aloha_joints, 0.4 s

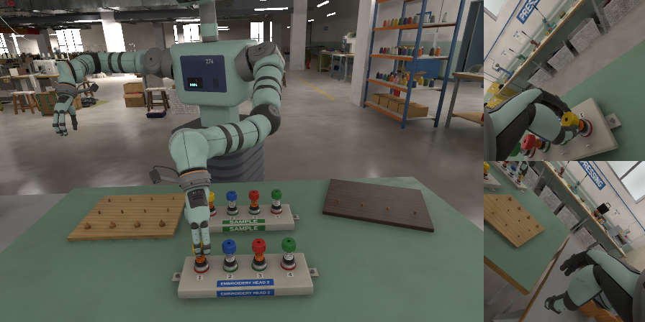R joints 26 91 -24 123 91 -61 42, 429 -332 203, 0 -1 -100, 94 34 0, 50, tips 12 8 105, 20 71 106, 5 70 106. L joints 56 28 -26 53 39 -93 91, 657 314 80, 0 0 -100, -72 -69 0, 20, tips 16 -24 104, 20 -57 105, 5 -56 105. Torso joints 319. Base. Camera 1058 604 457, -84 -40 -37, -41 91 -3
[0.969, 0.484, -0.457, 0.929, 0.679, -1.615, 1.585, 0.25, 0.016, -0.024, 0.104, 0.020, -0.057, 0.105, 0.005, -0.056, 0.105, 0.454, 1.584, -0.426, 2.140, 1.594, -1.071, 0.727, 0.62, 0.012, 0.008, 0.105, 0.020, 0.071, 0.106, 0.005, 0.070, 0.106, 0.319, 0.000, 0.000, 0.000]

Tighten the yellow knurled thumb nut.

[0.890, 0.635, -0.472, 1.035, 0.966, -1.250, 0.767, 0.05, 0.014, -0.052, 0.091, 0.018, -0.041, 0.099, 0.005, -0.041, 0.099, 0.453, 1.583, -0.427, 2.137, 1.595, -1.070, 0.724, 0.63, 0.012, 0.008, 0.105, 0.020, 0.071, 0.106, 0.005, 0.071, 0.105, 0.319, 0.000, 0.000, -0.001]
